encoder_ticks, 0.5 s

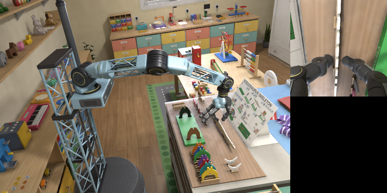R joints 20 76 42 60 -48 64 -167, 905 -19 103, -7 -1 -100, -99 -15 7, 16, tips 0 -23 175, 30 123 158, 0 17 177, -30 122 159. Torso joints 619. Camera 611 -1371 1071, -12 87 -48, 99 7 -12
2276,2913,2524,2733,1507,2771,149,16,0,-23,175,30,123,158,0,17,177,-30,122,159,619

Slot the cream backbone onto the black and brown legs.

2266,2948,2511,2712,1500,2750,142,21,0,-24,176,30,125,157,0,21,178,-30,124,157,619
